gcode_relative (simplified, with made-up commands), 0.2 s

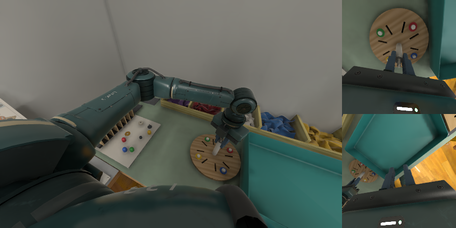R 360 -357 1101, -1 1 -100, -51 -86 0, 24. L 428 -31 926, 0 0 -100, -51 -86 0, 18. Base. Head 26 43. Camera 104 36 1329, 66 32 -68, 44 -90 0

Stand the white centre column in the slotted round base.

T2 G91 G1 X-0.2 Y0.0 Z-0.3 A0.0 B0.0 C0.0 S30.3
